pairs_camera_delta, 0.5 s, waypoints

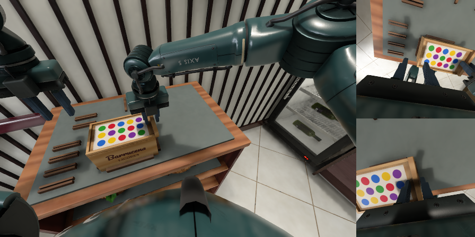R -91 2 463, -5 59 81, 94 -24 24, 26. L -305 -15 344, 0 71 71, 94 -24 24, 40. Base. Head 5 45. Camera 467, 0 -71 -71

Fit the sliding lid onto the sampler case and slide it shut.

R: position x=+15 y=-29 z=-40 rotation rx=-1.0 ry=+0.0 rz=+0.0 grip=+58 | L: position x=+0 y=+0 z=+0 | base forward=+0 left=+0 turn_left=+0.0 | head pan=-0.1 tilt=+0.0
